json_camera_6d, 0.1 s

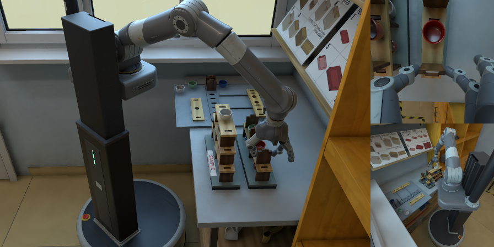R 304 110 1350, -1 68 74, 100 -2 4, 50, tips 0 -38 176, 30 94 176, 0 35 178, -30 94 176. Base. Camera 1015, 1 -82 -58
{"arm": {"position": [0.304, 0.110, 1.350], "rotation": [-0.040, -0.736, 0.676, 0.999, -0.020, 0.037], "gripper": 0.050, "thumb": [0.000, -0.038, 0.176], "index": [0.030, 0.094, 0.176], "middle": [0.000, 0.035, 0.178], "ring": [-0.030, 0.094, 0.176]}, "base": [0.000, 0.000, 0.000]}

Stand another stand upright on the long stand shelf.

{"arm": {"position": [0.304, 0.105, 1.347], "rotation": [-0.039, -0.736, 0.676, 0.999, -0.019, 0.038], "gripper": 0.054, "thumb": [0.000, -0.041, 0.176], "index": [0.030, 0.095, 0.176], "middle": [0.000, 0.038, 0.178], "ring": [-0.030, 0.094, 0.176]}, "base": [0.000, 0.000, 0.000]}
